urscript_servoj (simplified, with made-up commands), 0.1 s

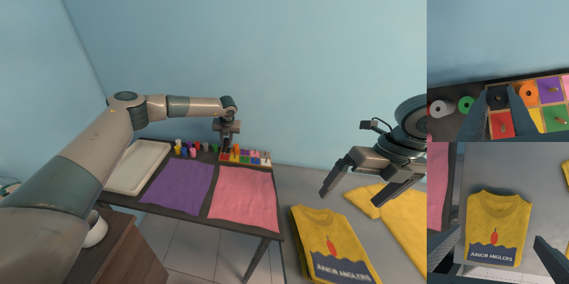R joints 104 64 -87 127 -76 98 -116, 457 -324 1008, 0 0 -100, 1 -100 0, 128. L joints 98 19 -102 80 -101 71 -116, 781 72 924, 38 0 -92, -1 -100 -1, 32. Torso joints 641. Base. Head 11 36. Camera 142 16 1382, 79 16 -58, 20 -98 0
right: servoj([1.8188, 1.1156, -1.5197, 2.2209, -1.3189, 1.7167, -2.0237])
right: rq_move(0)
left: servoj([1.7124, 0.3254, -1.7834, 1.3981, -1.7684, 1.2472, -2.0175])
left: rq_move(192)
set_torso([0.641])
set_base([0.000, 0.000, 0.0000])
set_head([0.1996, 0.6207])

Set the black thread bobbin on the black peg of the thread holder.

left: servoj([1.7032, 0.3251, -1.7875, 1.3992, -1.7777, 1.2392, -2.0122])
left: rq_move(201)
set_base([0.000, 0.000, -0.0002])
